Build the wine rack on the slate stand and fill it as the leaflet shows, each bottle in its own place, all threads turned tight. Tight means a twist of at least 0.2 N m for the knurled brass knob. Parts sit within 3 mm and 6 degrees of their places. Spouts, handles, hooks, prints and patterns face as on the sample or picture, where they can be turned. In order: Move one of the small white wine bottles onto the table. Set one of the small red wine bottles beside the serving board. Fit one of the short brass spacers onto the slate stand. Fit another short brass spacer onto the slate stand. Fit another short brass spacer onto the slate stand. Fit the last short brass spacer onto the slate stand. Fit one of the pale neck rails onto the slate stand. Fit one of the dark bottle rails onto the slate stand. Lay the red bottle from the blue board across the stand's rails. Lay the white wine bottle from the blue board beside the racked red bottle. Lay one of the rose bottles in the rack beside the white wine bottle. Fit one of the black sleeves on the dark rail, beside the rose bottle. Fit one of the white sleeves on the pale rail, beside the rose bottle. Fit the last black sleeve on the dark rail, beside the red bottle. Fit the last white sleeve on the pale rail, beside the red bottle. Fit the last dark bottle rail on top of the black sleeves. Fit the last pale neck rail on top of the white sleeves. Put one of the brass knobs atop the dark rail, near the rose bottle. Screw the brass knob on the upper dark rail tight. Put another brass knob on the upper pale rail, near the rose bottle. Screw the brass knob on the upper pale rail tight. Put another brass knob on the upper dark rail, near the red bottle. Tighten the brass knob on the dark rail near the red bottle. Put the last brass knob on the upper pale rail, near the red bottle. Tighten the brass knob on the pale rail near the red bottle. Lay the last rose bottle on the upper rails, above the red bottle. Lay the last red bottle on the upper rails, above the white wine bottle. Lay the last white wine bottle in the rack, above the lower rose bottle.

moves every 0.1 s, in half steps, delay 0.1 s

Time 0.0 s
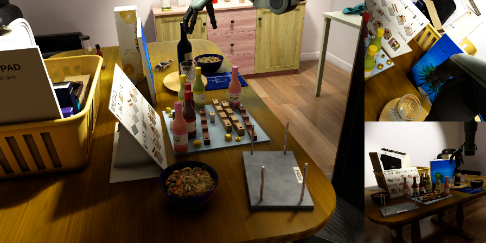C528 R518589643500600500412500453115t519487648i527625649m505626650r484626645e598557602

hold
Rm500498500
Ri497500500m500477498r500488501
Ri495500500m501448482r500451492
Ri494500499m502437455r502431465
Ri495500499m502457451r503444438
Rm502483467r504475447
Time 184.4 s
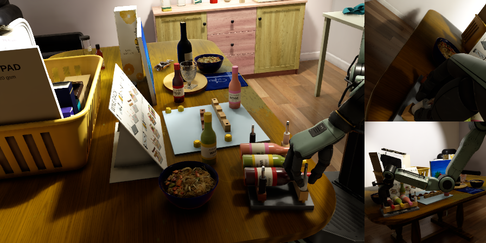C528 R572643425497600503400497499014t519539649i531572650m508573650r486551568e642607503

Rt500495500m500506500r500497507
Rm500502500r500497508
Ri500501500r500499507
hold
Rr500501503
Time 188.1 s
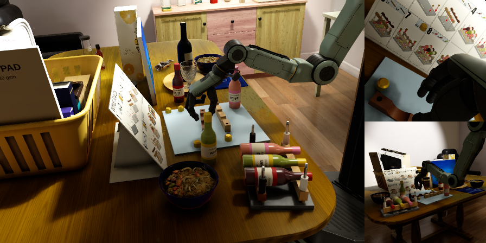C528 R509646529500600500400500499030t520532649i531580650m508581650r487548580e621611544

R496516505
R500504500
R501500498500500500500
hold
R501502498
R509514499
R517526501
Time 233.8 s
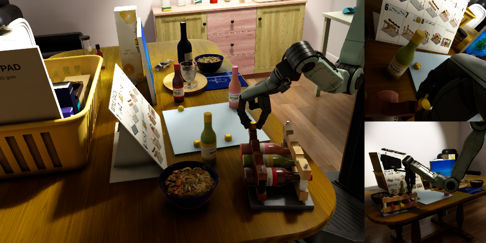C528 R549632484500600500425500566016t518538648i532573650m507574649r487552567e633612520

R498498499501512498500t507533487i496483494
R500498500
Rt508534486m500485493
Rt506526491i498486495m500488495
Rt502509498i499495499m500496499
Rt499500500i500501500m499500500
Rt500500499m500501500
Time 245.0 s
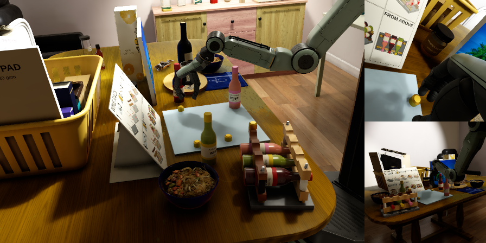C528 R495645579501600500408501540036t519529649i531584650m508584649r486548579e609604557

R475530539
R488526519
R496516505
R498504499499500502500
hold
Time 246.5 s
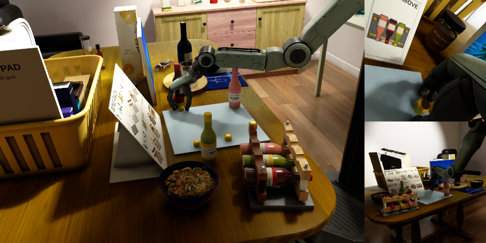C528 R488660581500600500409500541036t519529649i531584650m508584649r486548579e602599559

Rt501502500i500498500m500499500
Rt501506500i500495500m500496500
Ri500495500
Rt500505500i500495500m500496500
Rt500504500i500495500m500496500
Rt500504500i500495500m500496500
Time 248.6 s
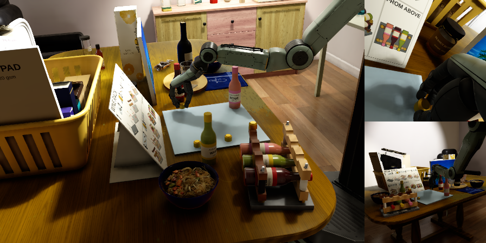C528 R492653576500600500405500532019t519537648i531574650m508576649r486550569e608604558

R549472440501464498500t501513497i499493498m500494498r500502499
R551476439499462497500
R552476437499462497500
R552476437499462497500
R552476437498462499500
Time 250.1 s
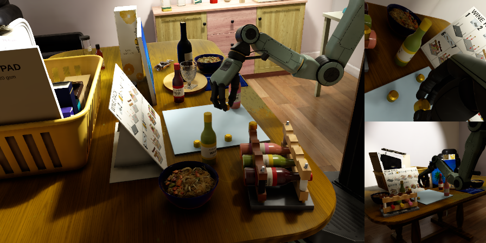C528 R535634525501600501426501433018t519538649i531574650m508576650r486552567e630615549

R552480437498462499500
R552478437499464497500
R552480437499464497500
R550482436500462500500
R550482436500462500500
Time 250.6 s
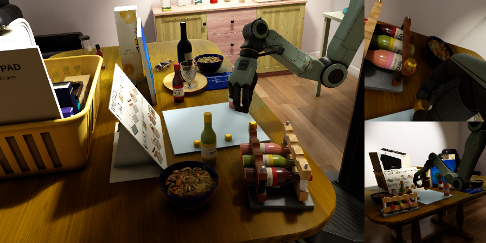C528 R548628509500600501450501413018t520538649i531574650m508576650r486552567e631616546

R553480435499462497500
R552482437499464497500
R550482438498464499500
R546486441498466499500
R541492448498470499500
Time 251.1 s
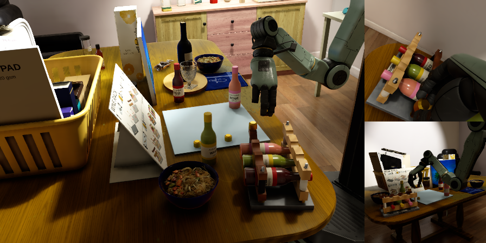C528 R562624492500600501484501401018t520538649i531574650m508576650r486552567e630615540

R531504463498478499500
R517512479498488499500
R508508490499494497500
R502502496
hold
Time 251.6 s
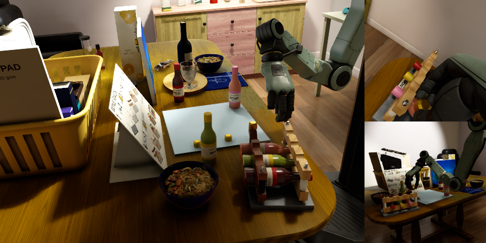C528 R569624483500600500502500400018t520538649i531574650m508576650r486552567e631615537

hold
R514500502t503513496
R528500501
R532502500501500498500
R528506501
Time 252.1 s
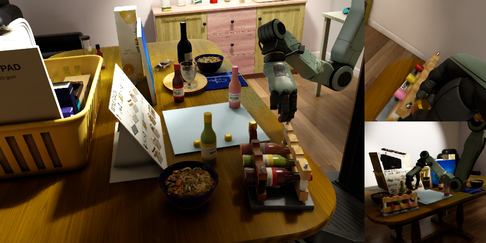C528 R573624483500600500501500400018t521538649i531574650m508576649r486552567e634616538

R515510500
R504514500
R500514500
R500512500
R500508500
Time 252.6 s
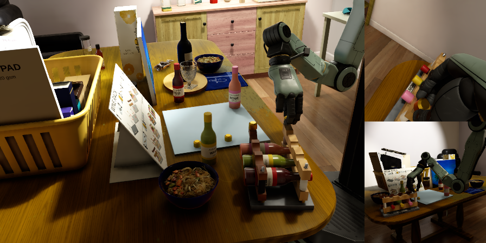C528 R576627483501600500501500400018t521538649i531574650m508576649r486552567e637617538

hold
hold
R500500500
Rt501512496
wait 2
Rt500508498i499496499m500497499
Rt500501500i500499500m500499500
Rt500499500i500501500m500501500
hold
Rt500499500i500501500m500501500
Ri500501500m500501500
Rt500496500i500504500m500504500
Rt500493500i499510499m500509500r500498505
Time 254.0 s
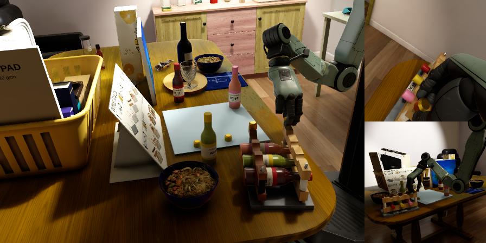C528 R576628483501600500501500400023t520535649i531576650m508578650r486552567e637617539

Rt499493500i499508500r500499506
Rm500503500r500499506
Rr500499506
Rr500498505
Rr500499504
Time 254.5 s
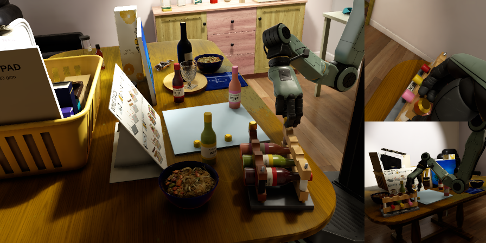C528 R576628483501600500501500400038t520528649i530585650m508585650r486550576e637617539

hold
hold
R503500482
R506500464
R510500470
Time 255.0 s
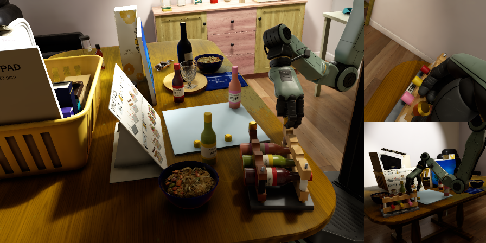C528 R577628480501600501501501400043t519523649i530585650m508585649r486549579e637617537

R512500481500500500500
R510502482t501510499
R507502477t501513499
R502502475t501516498
R493502475t498519498
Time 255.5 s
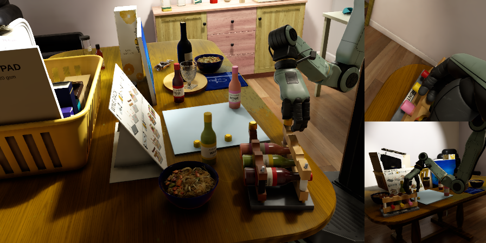C528 R579628475501600501501501400047t525519650i530585650m508585649r486549579e638617536

R483502478t494518497
R476502486t491513498
R472502499t491504499
R475500509t494498500
R485500515t496494501
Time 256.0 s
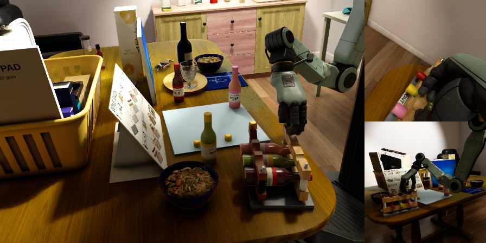C528 R574628472501600501501501400026t519540646i530585650m508585649r486549579e635616534

R492500520t498491502
R497502523t500489502
R504502521t502486503
R511502520t504485503
R519502517t507485503
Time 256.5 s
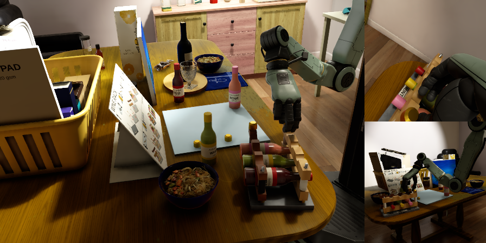C528 R573628477501600501502501400035t511531648i530585650m508585649r486549579e634616536

R524502510t510490502
R523502503t511496501
R519500495t509501500
R516500487t506505499
R511500483t503507499
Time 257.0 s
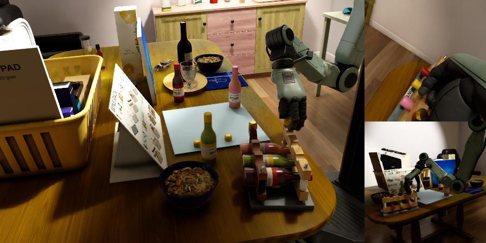C528 R578629478501600501501501400048t523518649i530585650m508585649r486549579e638617537

R506500481t500509499
R500500478t498510499
R494500478t496512499
R484500480t493513499
R476500486t491510499
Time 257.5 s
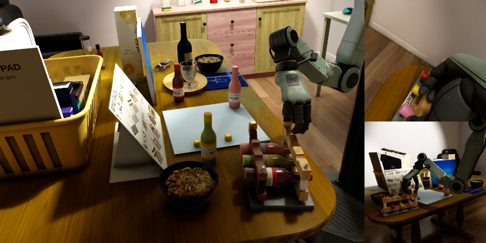C528 R578629473502600501501501400038t529528649i530585650m508585649r486549579e637616535

R471500497t489506499
R472500510t488500499
R482502518t490494500
R491502522t493490501
R497502523t497488502
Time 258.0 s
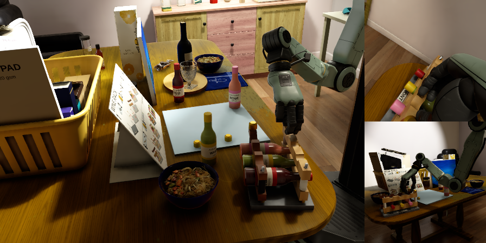C528 R573628474501600501501501400027t514539646i530585650m508585649r486549579e633615535

R503502523t501486503
R511502520t504486503
R515502515t507488502
R520502510t510493502
R521500502t510498501
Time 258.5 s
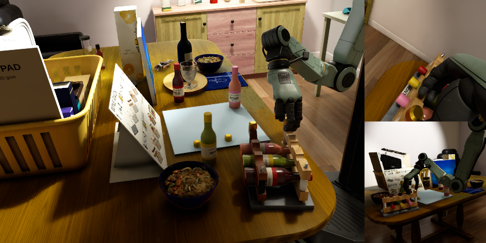C528 R575629479501600501502501400046t515520649i530585650m508585649r486549579e636617537

R519500495t508503500
R515500489t506506500
R511500485t503509499
R506500481t501510499
R500500478t499512499
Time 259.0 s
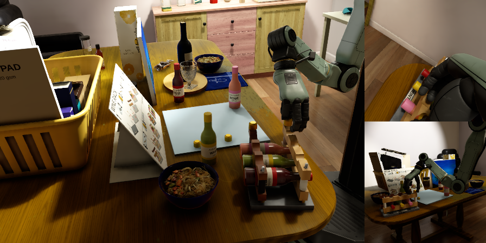C528 R579629476501600501501501400047t525519650i530585650m508585649r486549579e638617536

R492500477t497513498
R482500480t494513498
R478500486t492509498
R473500497t489505499
R473498508t490500500
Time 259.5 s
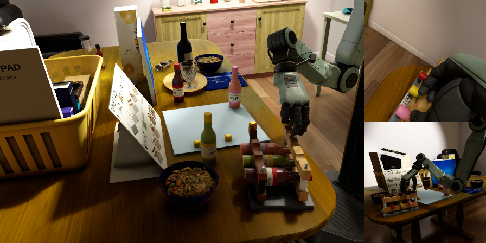C528 R577629472501600501501501400030t524536647i530585650m508585649r486549579e636616534

R480500518t492495501
R489502521t494491502
R497502523t497488502
R503502523t501485503
R510504522t504485503
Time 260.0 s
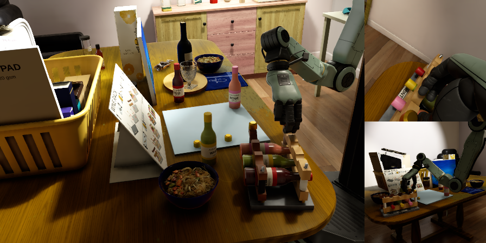C528 R573629476501600501502501400031t511535647i530585650m508585649r486549579e634616535

R516502518t507486502
R520502510t510491502
R521502502t511497501
R518500494t508502500
R515500489t505505500
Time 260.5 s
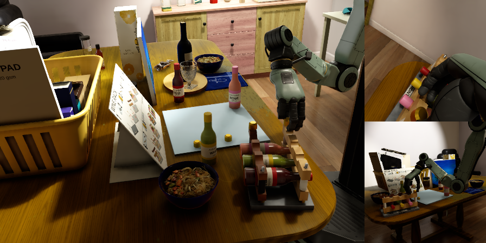C528 R577629478501600501502501400048t521518650i530585650m508585649r486549579e638617537

R511500485t502507499
R505500483t500509499
R500500480t499511499
R492500477t497512499
R482500480t495513498
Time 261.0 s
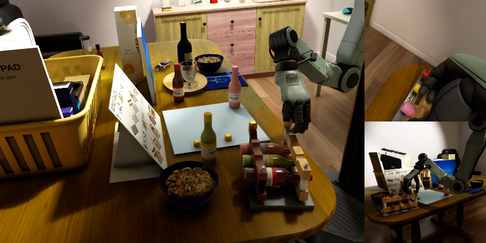C528 R579629474502600501501501400044t528522649i530585650m508585649r486549579e638617536

R476500486t492512498
R471500497t489506499
R473500508t488501500
R480500518t490495501
R488502523t492490501
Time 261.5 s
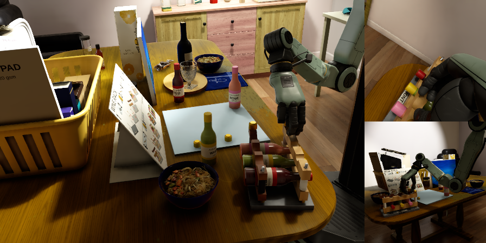C528 R574629473501600501501501400026t518540646i530585650m508585649r486549579e634615534

R496502524t496487502
R503502523t500485502
R509502519t504486503
R514502519t507488502
R516502528t510492502
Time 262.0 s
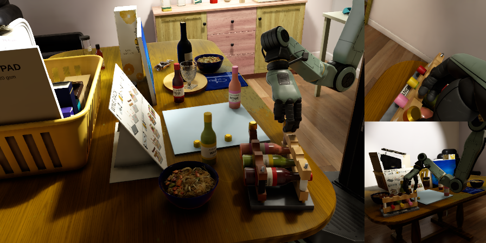C528 R574629478501600501502501400042t511524648i530585650m508585649r486549579e635616536

R513502536t510497501
R505500524t504503500
Rt501506499
Rt499506499
hold
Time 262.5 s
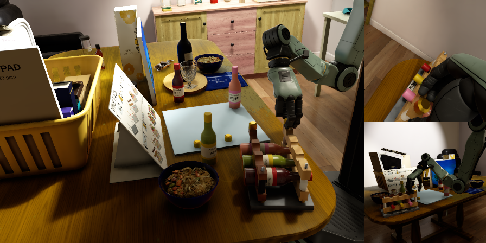C528 R576629483501600501501501400040t520526649i530585650m508585649r486549579e638617539

R502500496
R503498482
R507498468
R510500472
R513500479
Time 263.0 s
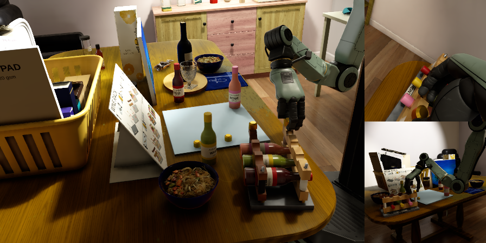C528 R577629479501600501501501400047t518519649i530585650m508585649r486549579e637617537

R512500481t502510500
R508502480t502513499
R501502477t500517499
R493502475t498519498
R483502478t494518498
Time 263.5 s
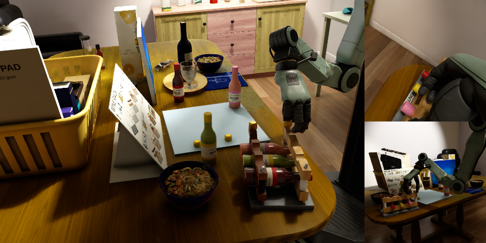C528 R579629474501600501501501400040t527525649i530585650m508585649r486549579e638617535

R475502481t491513497
R481502479t490504499
R490500476t496497500
R480498492t501491501
R465500511t502491501
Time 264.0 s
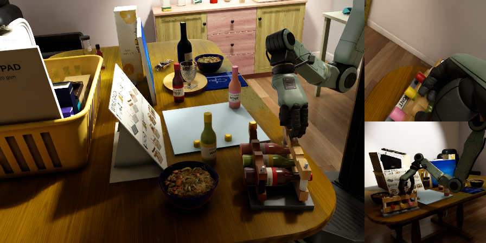C528 R574629469501600501502501400032t518534648i530585650m508585649r486549579e633615532

R464500530t502494501
R474500546
R496498550r500499501
R517500548
R533500535
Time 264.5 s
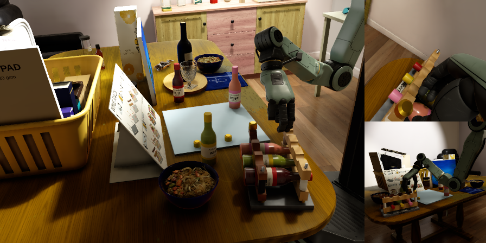C528 R570629480501600500501500400038t519528649i530585650m508585649r486548580e633615537

R539500521
R527500509
R510500502
hold
hold
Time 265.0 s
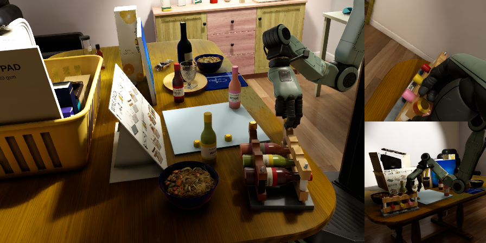C528 R576629483501600501501501400038t519528649i530585650m508585649r486548580e638617539

R500502500t500501500i500497499m500499500
R500504500499500502500t500505500i500494499m500495500
Rt500508500i500491500m500492500
Rt500510500i500490500m500490500
R500500500500502500500i500494500
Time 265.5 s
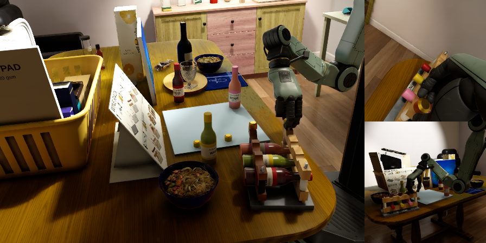C528 R576630483500600500501500400022t519535649i531576650m508577650r486548580e638617539

Rt501507498i500498499m500498499r500501498
R499500502500502500500t502518494i499493497m499494496r500500496
Rt503523491i498490496m499491495
R500500500499502502500t502521492r500500496
R501498498499506502500t502522492i498487496m500489496r500500497
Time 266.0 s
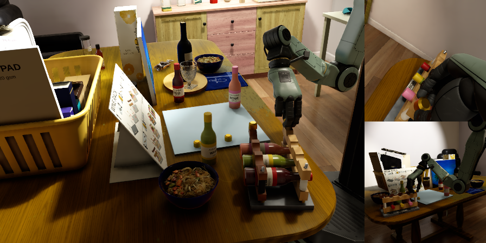C528 R576630483500600500500500400017t520539647i531576649m507575648r486548576e639618539

R501498498500528500500t503525491i498486496m500488496r500500497
R501498498500552500500t503527490i498485495m500487495r500501497
R501498498500562500500t504531488i497484495m499486494r500501497
R501498498500562500500t504528490i497486495m499488495r500501497
R500498500500562500500t505527490i497487495r500501497
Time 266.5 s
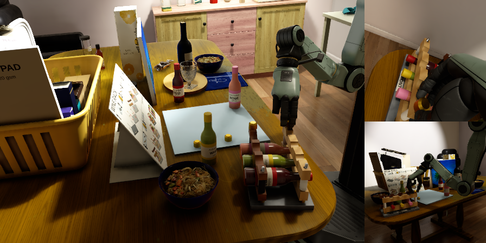C528 R576630483501600500456500410016t518538648i531574649m507574649r486549571e649620542

R500500500499562502500t506528490
R500500500501562503500t505527490m500489495r500501498
R499498497500562500500t505525491i498488496m500490496r500502498
R499498497500562500500t505523492i498489496m500491496
R498498499500562500500t507525491i498489496m500489495
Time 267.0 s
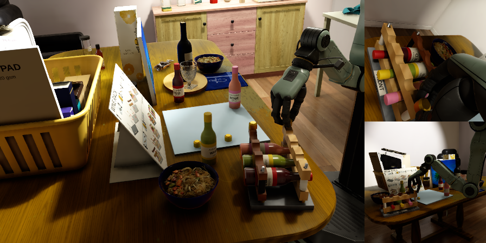C528 R576630483501600500416500446016t516538648i531574649m507574649r486552567e656621543

R498498499500562500500t509528490i497487496m500487495
R498498499500558500500t510531488i497486495m500485494
R498498499502538501500t510533487i497485495m499485493
Rt511533487
R497498501500502500500t512533487m499484493
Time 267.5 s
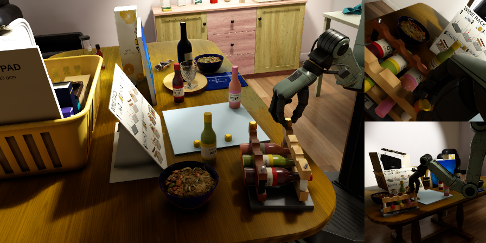C528 R576630483500600500401500489016t514539647i531573649m508575649r486552567e657621540

hold
R500500500
R500500500t513533486
hold
Rt514533486i496485494
R500500500500500500500
hold
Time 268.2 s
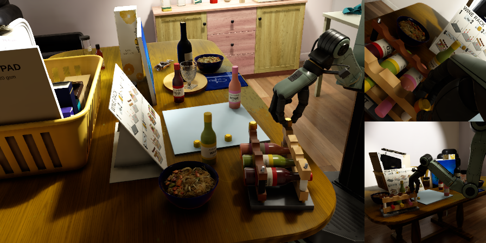C528 R576630483500600500401500488016t515539647i531573649m508575649r486552567e657621540

hold
Rt515533487
Rt514531488
Rt507516496i499492498m499492497
Rt499500500i500499500m500500501
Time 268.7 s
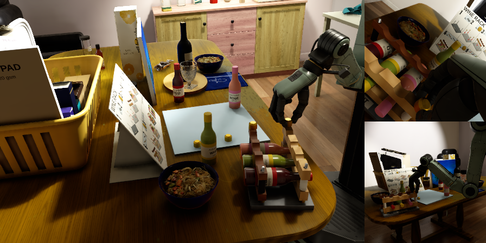C528 R576630483500600500401500488016t516539648i531574649m508575649r486552567e657621540

Ri500501500m500501500
Rt500500499
Rt501500499i499501499m500501499
Rt501499500i500501500m500501500
Rt501495500i500505500m500505500r500499501
Rt503492501i500508500m500507500r500498506
Rt503494501i500506500m500505500r500496508
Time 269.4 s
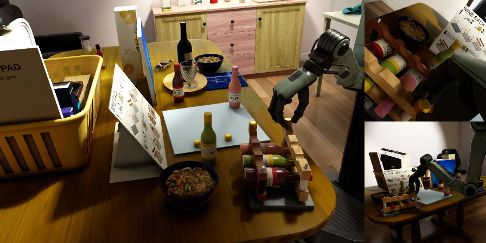C528 R576630483500600500401500488027t516533648i531579650m508580650r486551568e657621540

Rt503498501i500502500m500501500r500497508
Rr500499506
Rr500500504
hold
Rr500500501
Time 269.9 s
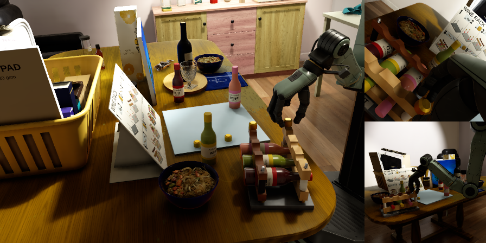C528 R576630483500600500401500488034t519530649i531583649m508582649r486548579e657621540

Ri500501500r500500501
R500500500500486500500t500504500i500498500m500497500
R497498501500464500500t500508500i500494500m500493500
R497498503500466500500t500510500i500491500m500491500
R499498502500484500500t500504500i500490500m500495500
Rt500499499i500496500m500495500
